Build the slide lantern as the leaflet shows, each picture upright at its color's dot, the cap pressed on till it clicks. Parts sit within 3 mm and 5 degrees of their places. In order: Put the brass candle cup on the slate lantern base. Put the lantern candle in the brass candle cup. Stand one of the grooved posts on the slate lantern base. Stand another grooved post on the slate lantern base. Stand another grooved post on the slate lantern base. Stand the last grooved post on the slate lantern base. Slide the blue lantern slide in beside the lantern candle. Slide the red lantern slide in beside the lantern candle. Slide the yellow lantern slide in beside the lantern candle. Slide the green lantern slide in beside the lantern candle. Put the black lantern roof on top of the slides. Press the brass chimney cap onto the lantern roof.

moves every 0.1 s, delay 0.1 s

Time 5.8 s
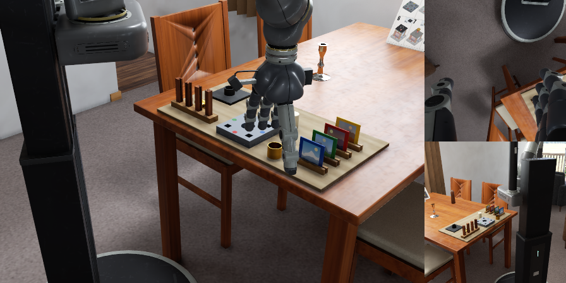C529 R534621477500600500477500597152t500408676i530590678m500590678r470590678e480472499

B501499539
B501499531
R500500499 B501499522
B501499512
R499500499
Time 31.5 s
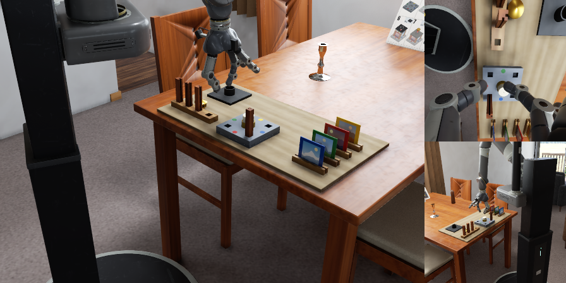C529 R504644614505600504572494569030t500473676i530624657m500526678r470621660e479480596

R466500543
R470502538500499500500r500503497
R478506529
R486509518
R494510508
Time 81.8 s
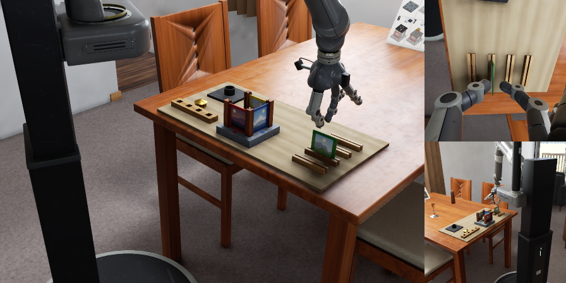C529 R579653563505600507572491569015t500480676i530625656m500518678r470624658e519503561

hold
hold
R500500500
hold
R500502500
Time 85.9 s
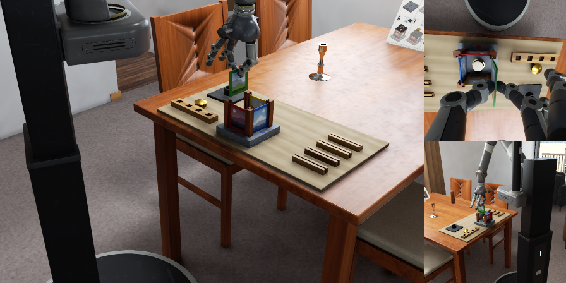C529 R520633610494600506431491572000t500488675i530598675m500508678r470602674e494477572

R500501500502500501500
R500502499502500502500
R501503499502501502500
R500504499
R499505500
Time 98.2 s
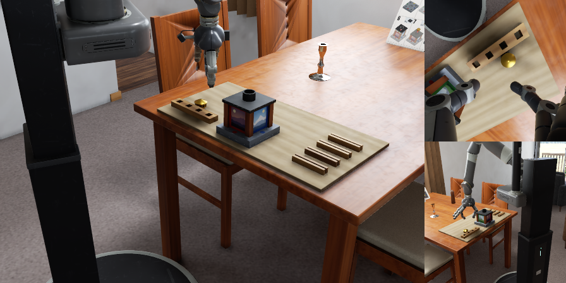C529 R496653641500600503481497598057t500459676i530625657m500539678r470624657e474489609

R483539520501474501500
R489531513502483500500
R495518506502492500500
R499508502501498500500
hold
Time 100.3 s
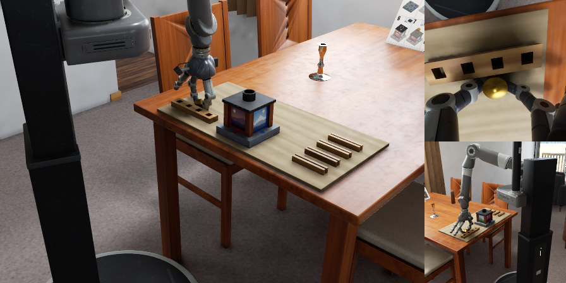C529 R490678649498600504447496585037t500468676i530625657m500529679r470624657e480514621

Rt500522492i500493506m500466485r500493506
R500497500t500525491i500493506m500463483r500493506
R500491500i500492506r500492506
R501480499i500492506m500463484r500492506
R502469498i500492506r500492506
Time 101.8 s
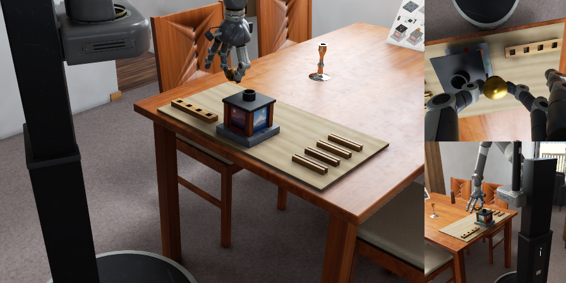C529 R518639615498600504447495585033t500470675i530599675m500526677r470596676e490480585

R525500467
R517501477499500500500
R509504488
R504505496
R501503499
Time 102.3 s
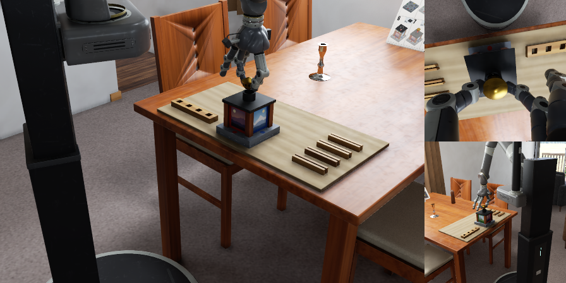C529 R528640602497600503447496585033t500470675i530599675m500526677r470595676e498481574

R500501500
hold
hold
R500501500
R500502499501500500500
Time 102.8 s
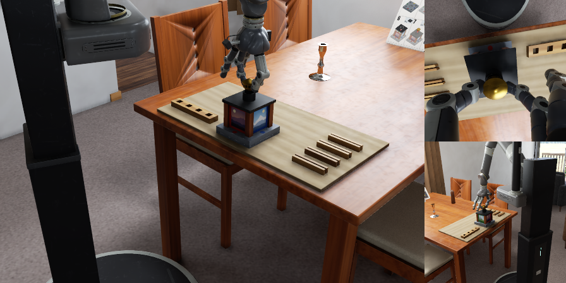C529 R528641602498600503447496585033t500470675i530599675m500526677r470595676e498482575

R500503499
R500504499501500501500
R499505500
R500506500
R500505500
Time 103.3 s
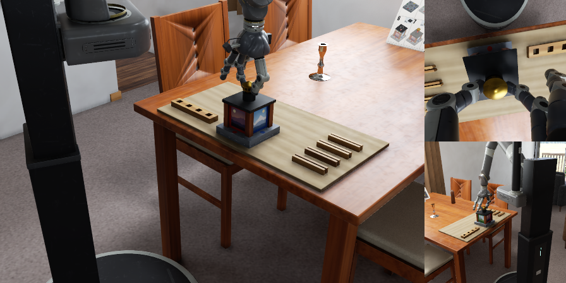C529 R528643602497600504447494585033t500470675i530599675m500526677r470595676e500483574

R500503499
hold
hold
R500500500
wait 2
R500501500
R500503500
R500505500
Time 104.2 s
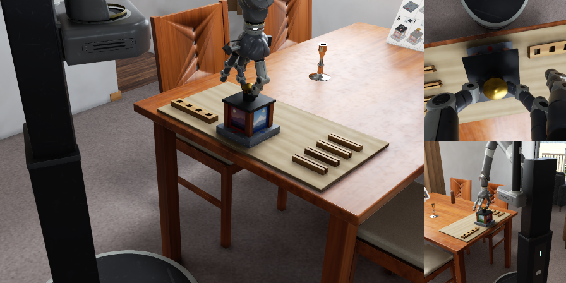C529 R528645602497600505447494585032t500470675i530599675m500526677r470595676e501484574

R499507500
R499509500
R499509500
R499509500
hold
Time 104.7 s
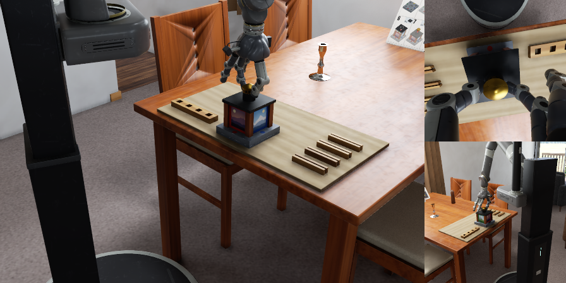C529 R528645602497600505447494585032t500471674i530599675m500527677r470595676e502485574

hold
R499508500
R499506500
R499502500
R499499500
R500498500
R500497500
hold
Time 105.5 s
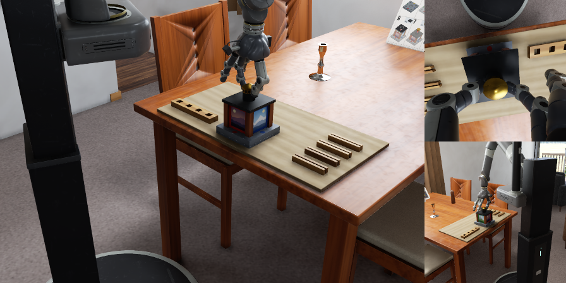C529 R528645602497600505447494585032t500471675i530599675m500527677r470595676e501485574

hold
hold
R500501499
R500502499t500518494m500471489
R500502500t500506498m500490497
Rt500499500m500501500
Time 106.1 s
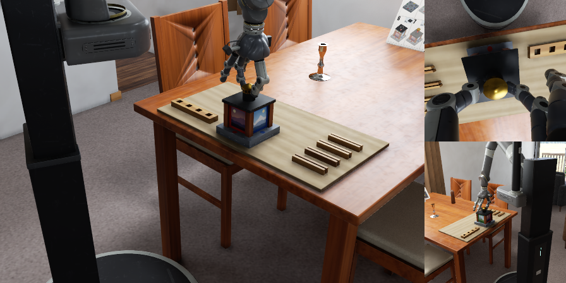C529 R528645602497600505447494585033t500471675i530599675m500527677r470595676e501485574

R500502500t500498500m500502500
Rt500497500m500503500
Rt500496500m500503500
Rt500490500i500512492m500510500r500514493
Rt500492501i500519488m500508500r500520489
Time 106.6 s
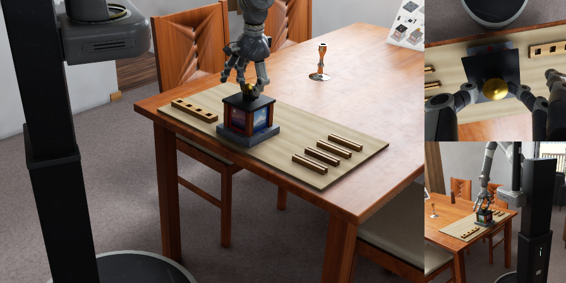C529 R528645602497600505447494585040t500467675i530599675m500530678r470595676e502485574

Ri500519487r500522486
R500499500t500498501i500514489r500515489
R500495500i500506495r500511491
R499490500i500507494r500507494
R499477499i500507494r500505496e486483495
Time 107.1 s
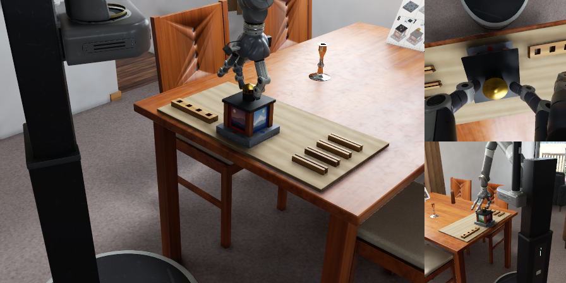C529 R528644602497600505447494585055t500460676i530617664m500538678r470619661e501484574

R498464498t500495500m500505500e477474490
R490456491t500487500i500504496m500513500e469467483
R481456482t500486500m500514500e464465478
R474467476
R473483475i500504496
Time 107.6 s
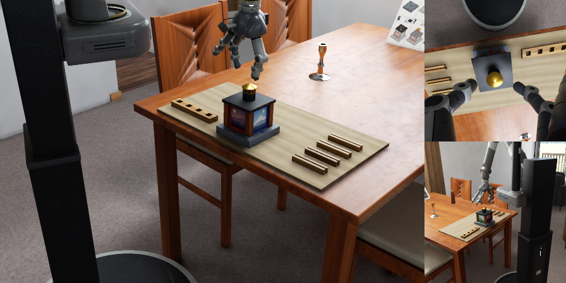C529 R524625598497600505447494585073t500451676i530622659m500548678r470625657e487469566

R481498483t500497500
R491507492
hold
hold
hold
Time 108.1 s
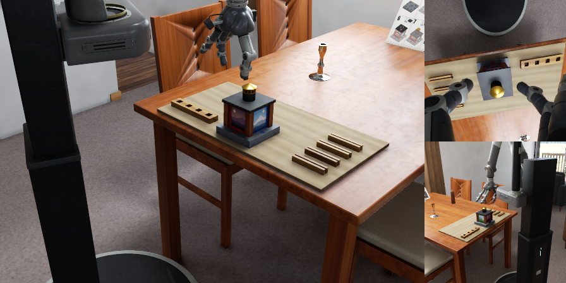C529 R516623590497600505447494585083t500445676i530622660m500552678r470625657e482465561

hold
R500501500
hold
hold
hold
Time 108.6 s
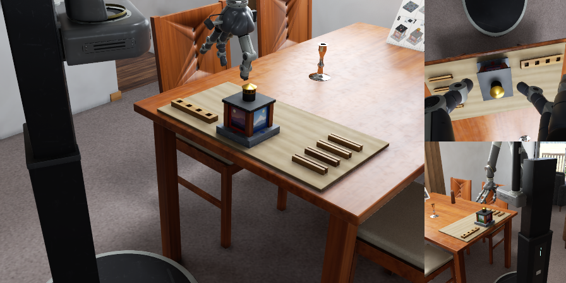C529 R516623590497600505447494585083t500445676i530622660m500552678r470625657e482465561

hold
hold
hold
hold
hold
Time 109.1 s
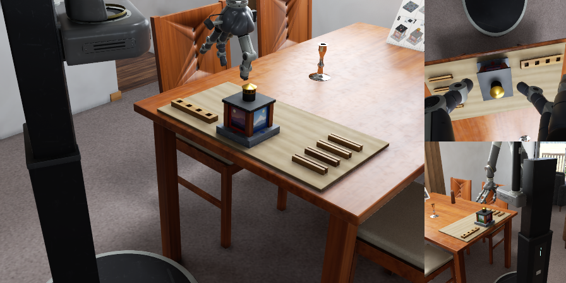C529 R516623590497600505447494585083t500445676i530622660m500552678r470625657e482465561

hold
hold
hold
hold
hold
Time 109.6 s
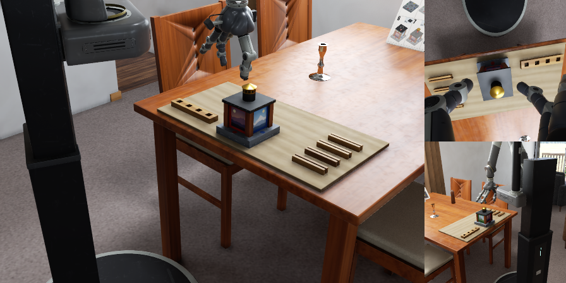C529 R516623590497600505447494585083t500445676i530622660m500552678r470625657e482465561

done
